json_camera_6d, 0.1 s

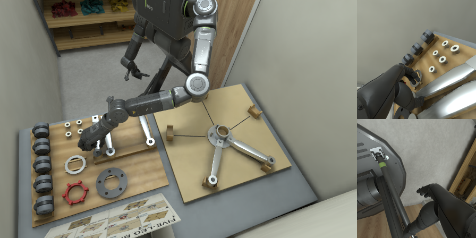R -260 -320 1711, 77 22 60, -62 0 79, 96, tips 15 -12 123, 21 106 124, 4 106 125, -12 107 122, -28 104 102. L -354 112 943, -17 71 69, 92 -13 36, 39, tips 13 -19 124, 24 -73 126, 6 -73 126, -10 -40 66, -22 -39 60. Base. Camera 1776, 11 -54 -84
{"right": {"position": [-0.260, -0.320, 1.711], "rotation": [-0.179, 0.975, -0.134, -0.616, -0.004, 0.788], "gripper": 0.096, "thumb": [0.015, -0.012, 0.123], "index": [0.021, 0.106, 0.124], "middle": [0.004, 0.106, 0.125], "ring": [-0.012, 0.107, 0.122], "little": [-0.028, 0.104, 0.102]}, "left": {"position": [-0.354, 0.112, 0.943], "rotation": [-0.348, -0.695, 0.629, 0.922, -0.134, 0.362], "gripper": 0.039, "thumb": [0.013, -0.019, 0.124], "index": [0.024, -0.073, 0.126], "middle": [0.006, -0.073, 0.126], "ring": [-0.010, -0.040, 0.066], "little": [-0.022, -0.039, 0.060]}, "base": [0.000, 0.000, 0.000]}

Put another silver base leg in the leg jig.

{"right": {"position": [-0.260, -0.320, 1.711], "rotation": [-0.178, 0.975, -0.133, -0.615, -0.005, 0.789], "gripper": 0.096, "thumb": [0.015, -0.012, 0.123], "index": [0.021, 0.106, 0.124], "middle": [0.004, 0.106, 0.125], "ring": [-0.013, 0.107, 0.122], "little": [-0.028, 0.104, 0.102]}, "left": {"position": [-0.355, 0.112, 0.945], "rotation": [-0.348, -0.696, 0.628, 0.922, -0.132, 0.364], "gripper": 0.036, "thumb": [0.016, -0.022, 0.125], "index": [0.024, -0.074, 0.126], "middle": [0.006, -0.073, 0.126], "ring": [-0.010, -0.041, 0.066], "little": [-0.021, -0.039, 0.060]}, "base": [0.000, 0.000, 0.000]}
